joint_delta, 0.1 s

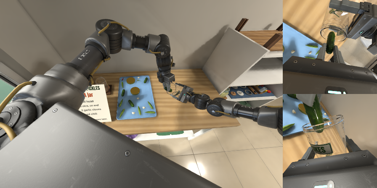R joints 80 22 -126 86 16 -9 -145, 635 1 161, 48 77 -42, 71 -6 71, 83. L joints 95 16 -106 83 -60 16 -50, 568 56 223, -6 -32 -95, -51 -80 30, 24. Torso joints 882. Base. Head 26 53. Camera 118 32 719, 54 26 -80, 43 -90 0

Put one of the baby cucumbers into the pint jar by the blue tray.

R501500500501500499500487 L485472490449510504480494 B500500500
